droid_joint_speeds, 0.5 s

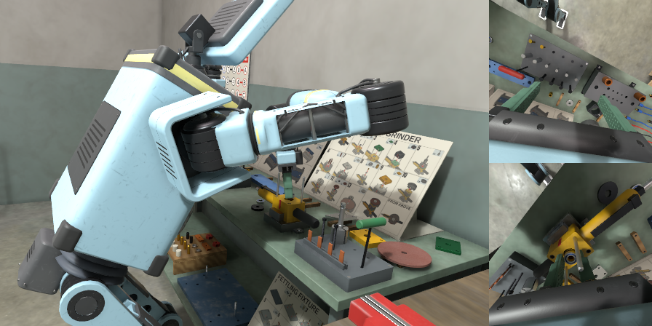R joints 138 35 -102 136 -87 85 -50, 361 -134 96, 15 -9 -98, 51 86 0, 24. L joints 157 79 -93 122 -64 115 -119, 345 386 256, 0 0 -100, -21 98 0, 110. Torso joints 386. Base. Camera -225 -911 407, 48 84 -24, 88 -48 7

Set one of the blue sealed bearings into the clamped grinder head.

[-0.01, 0.00, -0.01, 0.01, -0.02, 0.00, 0.01, 1.00, 0.00, 0.00, 0.00, 0.00, 0.00, 0.00, 0.00, 0.00, 0.000, 0.000, 0.000, 0.000]
